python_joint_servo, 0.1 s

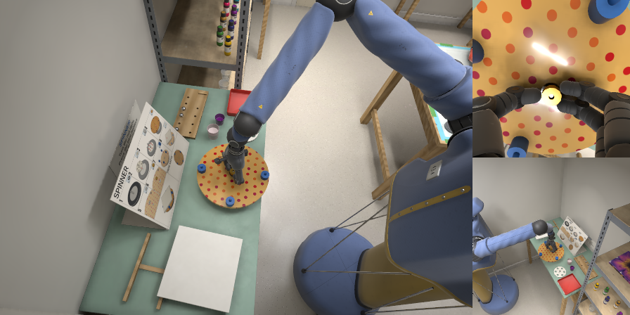R joints 114 7 -138 100 -43 17 -132, 757 10 67, 1 0 -100, 67 -75 0, 25, tips 0 -26 158, 15 22 160, -15 20 159. Torso joints 698. Base. Camera 599 550 1114, 14 -50 -85, -93 -37 6
arm.servo_j([1.998, 0.122, -2.406, 1.741, -0.744, 0.290, -2.307])
arm.gripper.move(0.025)
arm.move_thumb(0.000, -0.026, 0.158)
arm.move_index(0.015, 0.022, 0.160)
arm.move_middle(-0.015, 0.020, 0.159)
torso.move(0.698)
base.move(0.000, 0.000, 0.000)

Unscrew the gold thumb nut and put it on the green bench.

arm.servo_j([1.944, 0.171, -2.313, 1.729, -0.856, 0.254, -1.893])
arm.gripper.move(0.039)
arm.move_thumb(0.000, -0.033, 0.158)
arm.move_index(0.015, 0.029, 0.160)
arm.move_middle(-0.015, 0.028, 0.160)
